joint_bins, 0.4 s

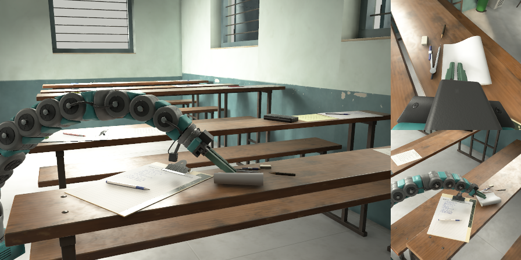R joints 89 15 -9 9 8 15 8, 247 -831 287, 15 -76 -63, -99 -16 -4, 7. Torso joints 211. Camera -667 -1116 602, 90 39 -20, 39 -92 -1

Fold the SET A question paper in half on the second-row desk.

138 128 122 127 136 129 95 27 128
